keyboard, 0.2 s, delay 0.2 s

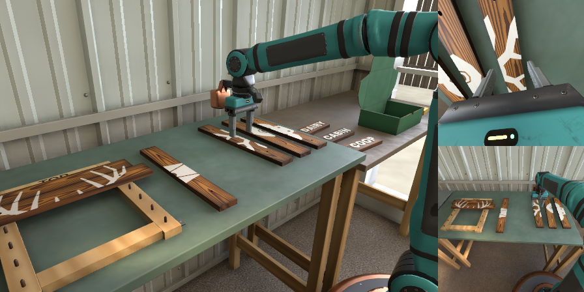R 76 376 989, 0 100 -1, -74 -1 -68, 68. Camera 1277, 0 40 92, 100 -1 0

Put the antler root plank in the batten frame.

-
